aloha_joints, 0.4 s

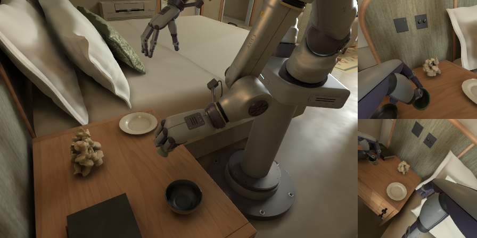R joints -38 52 94 -50 14 38, 547 158 235, 0 0 -100, 73 68 0, 106, tips 16 -12 136, 28 115 137, 6 116 138, -18 116 134. L joints 41 37 123 -22 -45 18, 489 524 107, 46 -21 -86, -76 -60 -26, 0, tips 17 -45 136, 23 -57 137, 5 -35 91, -11 -28 71. Camera 418 939 487, 6 -81 -58, -99 -10 4
[0.709, 0.649, 2.142, -0.378, -0.792, 0.308, 0.00, 0.017, -0.045, 0.136, 0.023, -0.057, 0.137, 0.005, -0.035, 0.091, -0.011, -0.028, 0.071, -0.662, 0.901, 1.647, -0.881, 0.243, 0.658, 1.00, 0.016, -0.012, 0.136, 0.028, 0.115, 0.137, 0.006, 0.116, 0.138, -0.018, 0.116, 0.134]

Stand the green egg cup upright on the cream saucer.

[0.561, 0.655, 2.013, -0.454, -0.451, 0.308, 0.00, 0.019, -0.067, 0.126, 0.021, -0.036, 0.126, 0.005, -0.034, 0.085, -0.011, -0.028, 0.071, -0.662, 0.901, 1.647, -0.881, 0.242, 0.657, 1.00, 0.016, -0.012, 0.136, 0.028, 0.115, 0.137, 0.006, 0.116, 0.138, -0.018, 0.116, 0.134]
